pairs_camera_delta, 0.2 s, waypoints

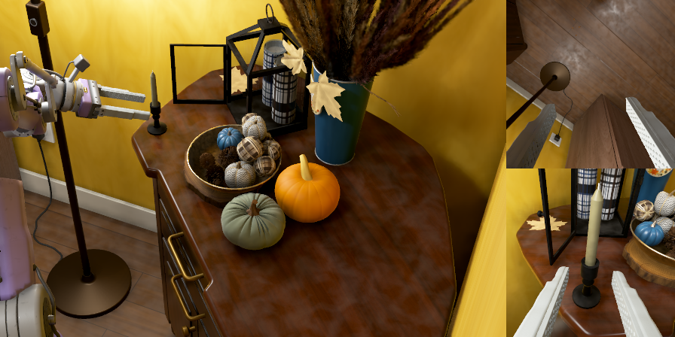R -238 -132 1799, 89 11 44, 26 68 -69, 49. L -682 -194 1579, -2 72 70, -92 26 -29, 80. Camera 1235, 2 -72 -70

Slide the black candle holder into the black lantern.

R: position x=+23 y=+2 z=+13 rotation rx=+0.0 ry=-0.1 rz=+0.0 grip=-5
